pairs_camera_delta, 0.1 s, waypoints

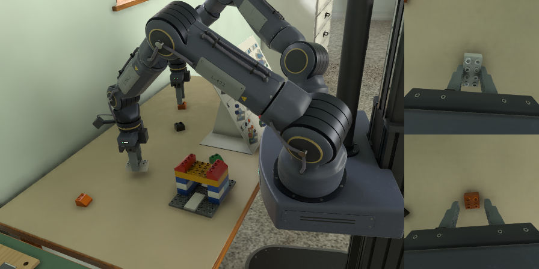R -86 -147 1482, 7 87 49, 11 -50 86, 48. L -195 86 1088, 7 87 50, 10 -50 86, 30. Base. Camera 639, -7 -87 -49

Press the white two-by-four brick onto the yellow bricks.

R: position x=+0 y=+0 z=+0 | L: position x=+42 y=-39 z=-51 rotation rx=+0.1 ry=+4.4 rz=+2.5 grip=-30 | base forward=+0 left=+0 turn_left=+0.0
